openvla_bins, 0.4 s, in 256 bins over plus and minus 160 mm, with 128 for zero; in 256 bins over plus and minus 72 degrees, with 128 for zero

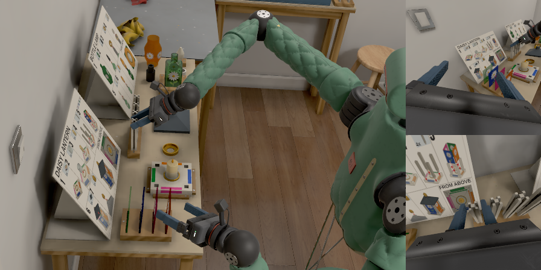R -232 -45 1945, -87 40 29, -3 -63 78, 34. L -71 197 1462, -78 -36 51, 56 -5 83, 110. Camera 2115, 9 -77 -63

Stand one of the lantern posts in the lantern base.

123 136 134 128 128 128 78 128 128 128 128 128 128 255
